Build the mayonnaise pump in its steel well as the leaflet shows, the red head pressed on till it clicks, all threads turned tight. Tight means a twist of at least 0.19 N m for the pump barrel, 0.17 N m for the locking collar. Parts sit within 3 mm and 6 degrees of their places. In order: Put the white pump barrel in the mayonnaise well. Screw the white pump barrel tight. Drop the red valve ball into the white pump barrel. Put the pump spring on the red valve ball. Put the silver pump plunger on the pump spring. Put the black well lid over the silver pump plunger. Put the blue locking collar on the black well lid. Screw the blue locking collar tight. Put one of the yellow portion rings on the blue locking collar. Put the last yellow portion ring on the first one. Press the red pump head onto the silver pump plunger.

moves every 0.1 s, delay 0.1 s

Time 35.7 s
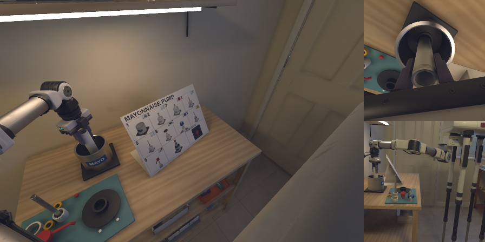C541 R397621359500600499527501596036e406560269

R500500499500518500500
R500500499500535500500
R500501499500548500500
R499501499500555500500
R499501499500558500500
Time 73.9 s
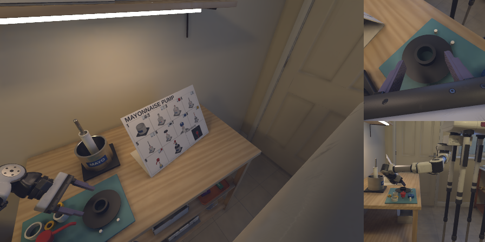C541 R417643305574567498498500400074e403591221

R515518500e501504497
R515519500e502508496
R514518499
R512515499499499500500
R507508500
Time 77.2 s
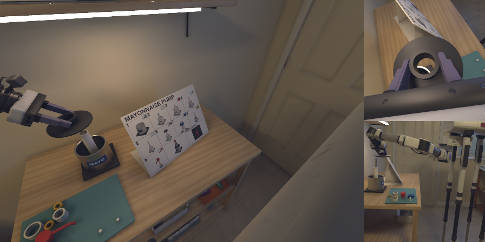C541 R405582351568567531542500409051e402559253

R484508528500492501500
R492506514
hold
hold
R499501499
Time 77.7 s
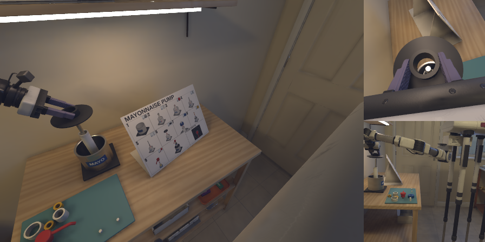C541 R401584359565567535548500412051e403560259

hold
hold
R499510501
R498521502
R498534502
R499541502
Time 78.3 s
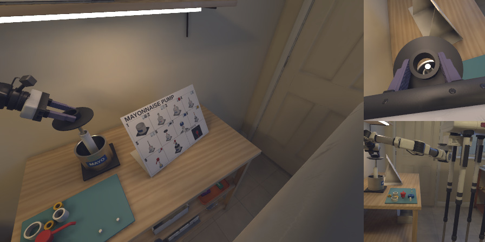C541 R400591359565567535548500412051e402564259

R499537501
R499526501
R500517500
R501512500
hold
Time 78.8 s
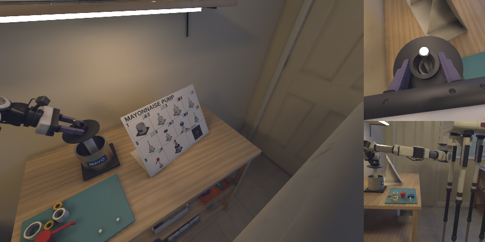C541 R400606360565567535548500412051e401572258

R500501500
hold
hold
R500512500e500504498
R500526500e499510499
R499537500e499516499
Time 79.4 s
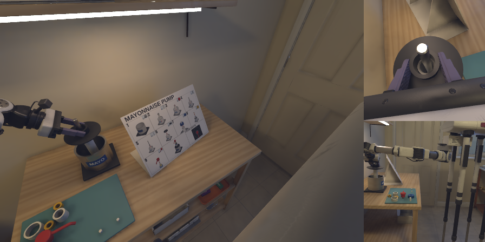C541 R400611360565567535548500412051e401574258

R499539500
R500531500
R500519500
R500509499500499500500
hold
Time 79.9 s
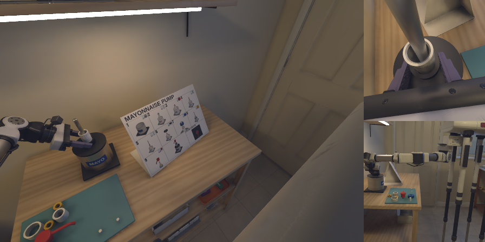C541 R400626360565567536548500412051e400581257

hold
hold
R500500501500500500521
hold
R500500500
hold
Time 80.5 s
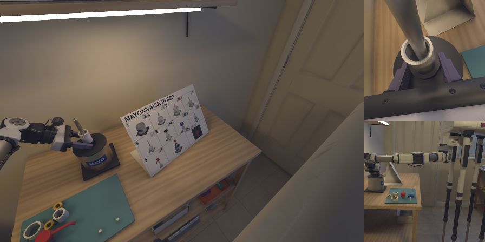C541 R400626360565567535548500412061e400581258

hold
hold
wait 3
Re501509501
Re500516501
R497498499500500500497e501518499
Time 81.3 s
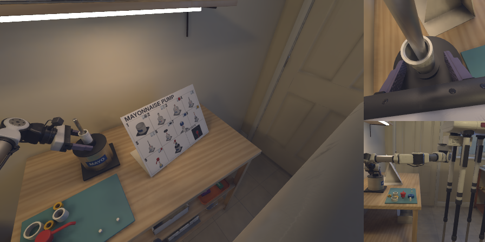C541 R400626360565567535548500412072e400584257

R491492495e500508500
R487487491e500498496
R489489487500497501500e497496489
R491492480498492503500
R490493467496485505500
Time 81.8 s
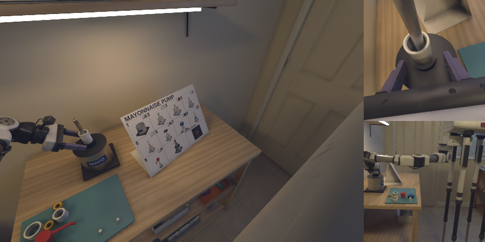C541 R395622355563568537551500414069e400584251

R490492454494477507500
R492492447491471509500
R496493445489468509500
R500495446488467508500
R505498447487466506500e530443448
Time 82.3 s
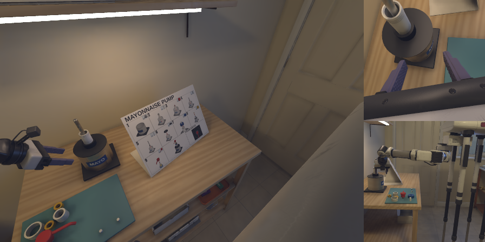C541 R392618330529582549586500449069e406567212

R510502449485466504500e532443461
R513508450485466502500e527466470
R516515453485465500500e519490473
R516522454485465498500e512503479
R515528455485465497500e508504486
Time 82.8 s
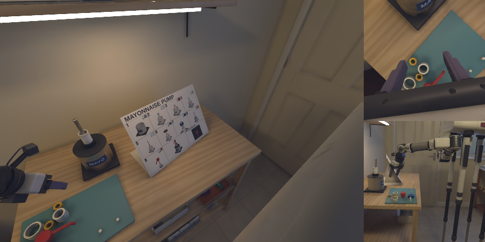C541 R398622303497594533599500511069e419552195

R513533455485466495500e504507491
R511536454486466493500e502513490
R508538455488468492500e503512490
R504537457490473493500e505509490
R502531465493479494500
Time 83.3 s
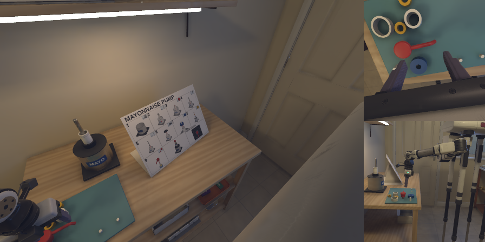C541 R404641278495600506575499566069e422557189

R501522478496487496500
R500513489498494498500
hold
R500501499
hold
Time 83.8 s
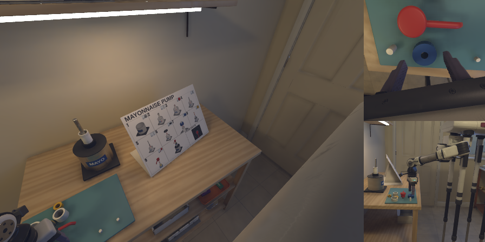C541 R404649270500600500563500578069e422559187

hold
R499509501
R499517502499500500500
R499519502
R500516501
R500510499
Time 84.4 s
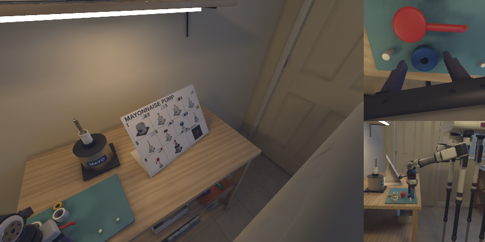C541 R404656270500600499563500578069e420563189

hold
hold
hold
R501500500500500501469
hold
R500500500
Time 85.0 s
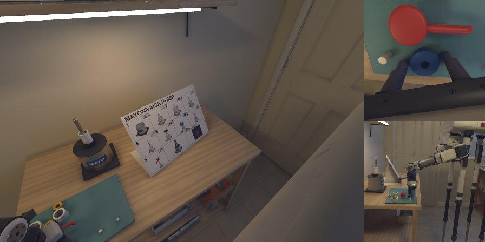C541 R404657270499600500563501578069e420564189

hold
hold
hold
hold
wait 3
R500485501
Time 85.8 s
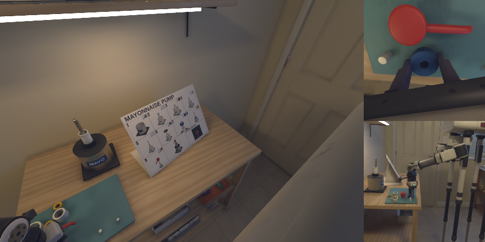C541 R404657270499600500563501578048e420564189

R500469503
R500455510500497500500
R500449519500492499500
R501449531500484499500e491489517
R501453540500476499500e483496526
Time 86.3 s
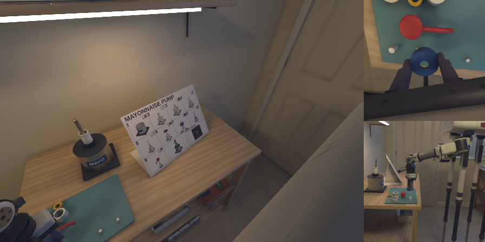C541 R404637276499600499556501583048e420553192

R501459547500471500500e479494536
R502462550500469500500e478495542
R503465552500467500500e479497545
R502466552501465500500e482497547
R502466552501464500500e484499549
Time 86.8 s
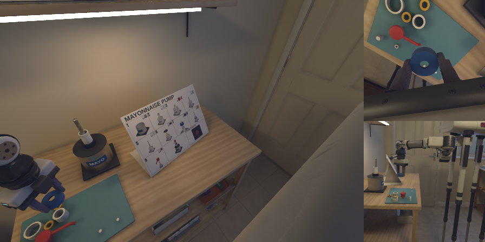C541 R405616302500600499502501600048e409551215

R502465552500463500500e488495550
R502464551500464500500e493491552
R502464551500465500500e497491552
R500466551500466500500e502488552
R496468552500469500500e507485552
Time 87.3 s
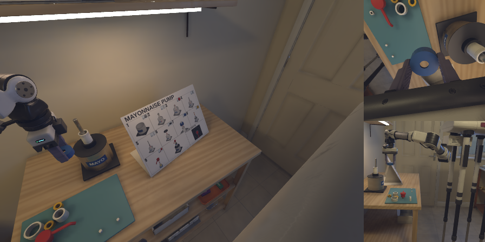C541 R405597330500600499440501580048e406547243

R491476552501473500500
R488486551501477501500
R488496541500485501500
R490502529500493501500
R493503515
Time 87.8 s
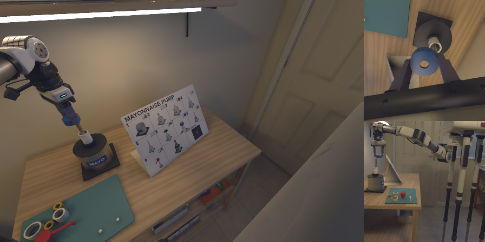C541 R400588355500600499413501549048e411544268

hold
R499501500501500500500
hold
R499501500
R498507500
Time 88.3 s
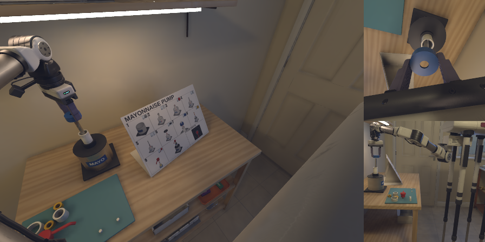C541 R399588357500600500412500548048e411544269

R498513500
R498515500
R499512500
R500509500
R500508500
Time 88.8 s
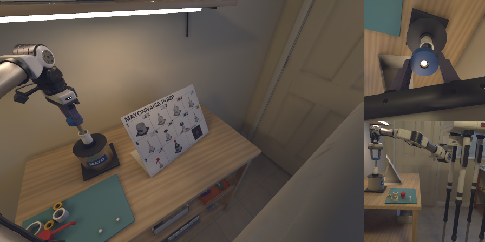C541 R398594357500600500413500548048e410547268

R500505500
hold
hold
R499513501
R498525503
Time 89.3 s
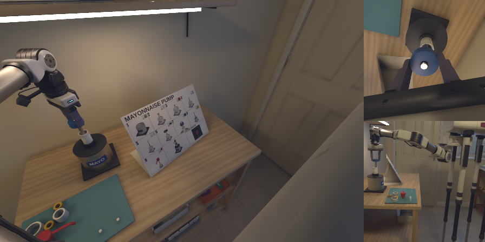C541 R398596357500600500412500548048e409548268

R498529504
R499524503
R499514501
R500504500500500501500
hold
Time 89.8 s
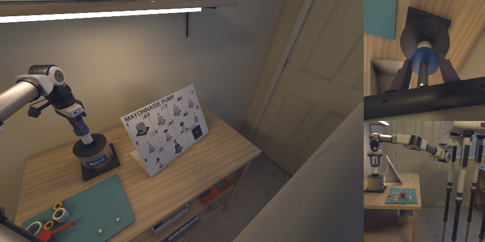C541 R398608359500600500413500548048e408553269

hold
hold
R500502500
R500505500
R499506500
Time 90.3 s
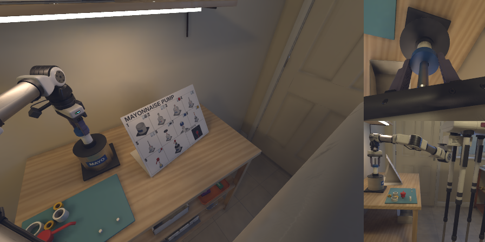C541 R398609359499600500413499549048e407553269

R499506500
R500506500
R500506500
R500500500500500500500
hold
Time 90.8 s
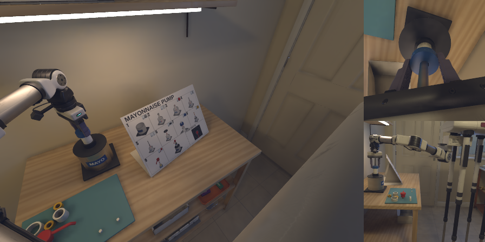C541 R398611359500600500413500549048e407554269

hold
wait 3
R500500500500501500500
R499500500500513500500
R499501500500529500500
R500502500501540500500
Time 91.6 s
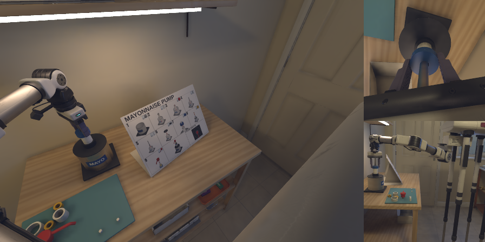C541 R398611359500600500420500560048e407555269

R500502500501544500500
R500502500500546500500
R500502500500547500500
R499502500500547500500
R499501500500546500500
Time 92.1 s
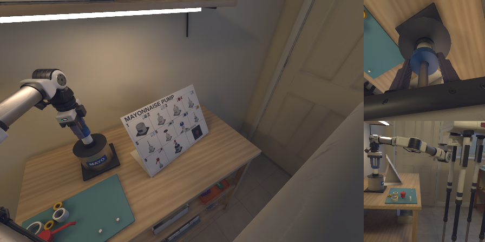C541 R398611359500600499491501600048e406558269

R500502500500546500500
R500502500500546500500
R500502500500546500500
R499502499500547500500
R499501499500547500500
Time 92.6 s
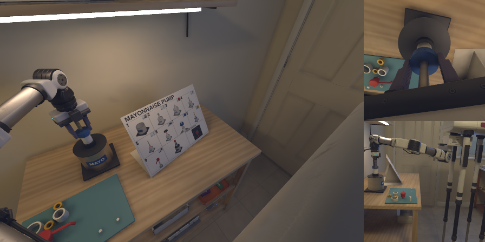C541 R398611359499600499570501572048e405561270

R499502500500546500500
R500502500500546500500
R500502500500546500500
R499501499500546500500
R499502499500546500500
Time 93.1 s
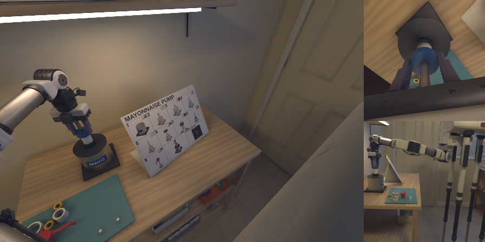C541 R398611359499600499600501494048e405563270

R499502499500547500500
R499502500500547500500
R499501500499546500500
R499501499500546500500
R499502499500546500500
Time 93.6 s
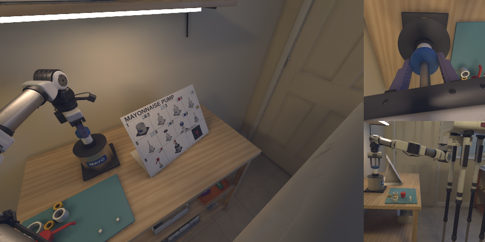C541 R398611359499600500560501420048e405565269

R499502500499546500500
R499501500499546500500
R499501499500546500500
R499502499500546500500
R499502499499546500500
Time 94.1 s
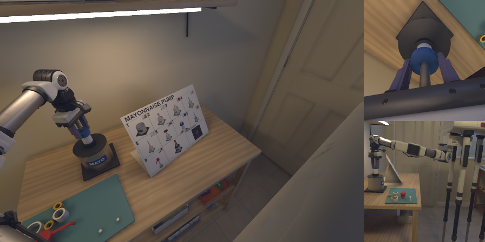C541 R398611359499600501478500403048e404567269

R499501500500546500500
R500501500500546500500
R500502499500543501500
R499502499500536500500
R499502499499520500500
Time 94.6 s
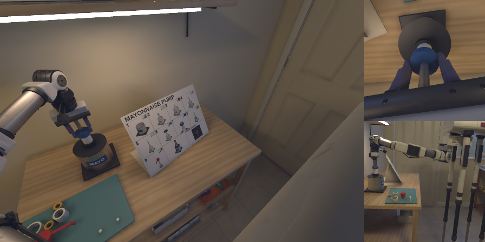C541 R398611359499600501413500450048e404568270

hold
R499501499500501500500
hold
hold
R500500500500500500500
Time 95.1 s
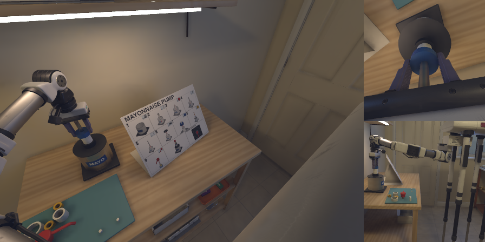C541 R398611359499600501408500461048e404568269

hold
hold
hold
R500500500500500500511
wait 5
R500500500500497500500
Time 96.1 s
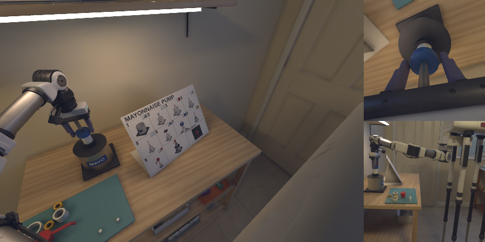C541 R398611359499600501408500461059e404568270

R499501500500482500500
R499501499499467500500
R500500499499456500500
R501500500500449500500
R500499500500447500500
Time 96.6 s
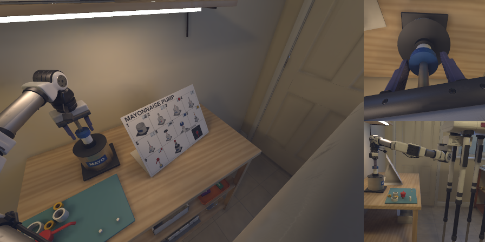C541 R398612359499600500448499414059e404567270

R499499500500446500500
R500500500500446501500
R500500500500447500500
R500499500501447500500
R500499500500446500500
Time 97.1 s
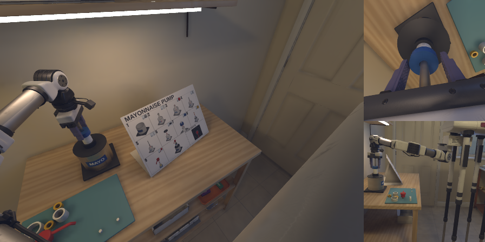C541 R398611359499600500544500410059e405564269

R500500500500446500500e500500501
R500500500500446500500
R500500500500447500500
R500499500500447500500
R501499500500446500500
